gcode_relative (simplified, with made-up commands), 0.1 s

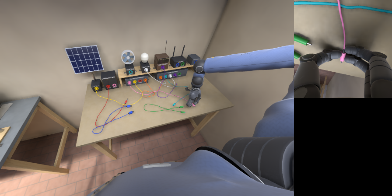R 537 -550 853, -14 -12 -98, 37 -93 6, 7, tips 0 -15 158, 15 14 158, -15 14 160. Base. Head -15 49. Camera 130 -29 1557, 63 -16 -76, -26 -97 0

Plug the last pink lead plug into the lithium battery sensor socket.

G91 G1 X0.8 Y2.9 Z5.8 A0.0 B0.0 C0.0 S3.4
